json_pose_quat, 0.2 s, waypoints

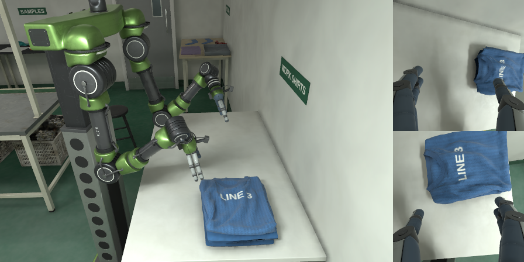R 418 -141 231, 31 5 -95, 14 -99 -1, 126, tips 0 -75 145, 12 74 147, -12 74 147. L 502 190 303, 34 -14 -93, 17 -96 21, 126, tips 0 75 145, 12 -73 147, -12 -74 147. Base. Camera 571 -1082 927, -14 86 -49, 99 15 -3
{"right": {"position": [0.418, -0.141, 0.231], "rotation": [0.014, -0.985, -0.067, -0.156], "gripper": 0.126, "thumb": [0.000, -0.075, 0.145], "index": [0.012, 0.074, 0.147], "middle": [-0.012, 0.074, 0.147]}, "left": {"position": [0.502, 0.190, 0.303], "rotation": [0.090, 0.977, 0.101, 0.166], "gripper": 0.126, "thumb": [0.000, 0.075, 0.145], "index": [0.012, -0.073, 0.147], "middle": [-0.012, -0.074, 0.147]}, "base": [0.000, 0.000, 0.000]}

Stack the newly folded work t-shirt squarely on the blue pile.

{"done": true}
